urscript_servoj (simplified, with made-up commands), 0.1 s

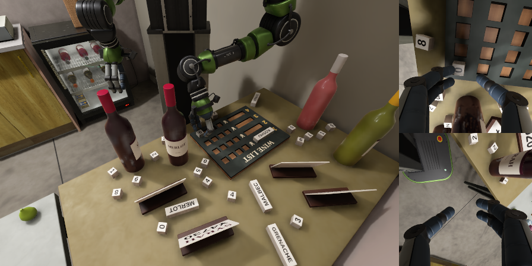R joints -2 -61 144 0 -104 2, 110 -221 1015, 33 -1 -95, 95 0 33, 37, tips 0 -28 146, 12 26 146, -12 26 146. L joints -66 -28 110 -38 -92 -74, 209 90 883, -1 -1 -100, 79 61 -1, 36, tips 0 27 145, 12 -26 146, -12 -26 146. Torso joints 800. Base. Camera 719 86 1389, -70 -1 -72, 0 100 -1
right: servoj([-0.0357, -1.0683, 2.5171, 0.0079, -1.8155, 0.0384])
right: rq_move(181)
right: set_thumb([0.000, -0.028, 0.146])
right: set_index([0.012, 0.026, 0.146])
right: set_middle([-0.012, 0.026, 0.146])
left: servoj([-1.1597, -0.4939, 1.9190, -0.6605, -1.6113, -1.2872])
left: rq_move(182)
left: set_thumb([0.000, 0.027, 0.145])
left: set_index([0.012, -0.026, 0.146])
left: set_middle([-0.012, -0.026, 0.146])
set_torso([0.800])
set_base([0.000, 0.000, 0.0000])

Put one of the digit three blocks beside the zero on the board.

right: servoj([-0.0348, -1.0682, 2.5169, 0.0076, -1.8155, 0.0375])
right: rq_move(179)
right: set_index([0.012, 0.027, 0.147])
right: set_middle([-0.012, 0.027, 0.147])
left: servoj([-0.8734, -0.4936, 1.9618, -0.6882, -1.5115, -1.4866])
left: rq_move(180)
left: set_thumb([0.000, 0.028, 0.145])
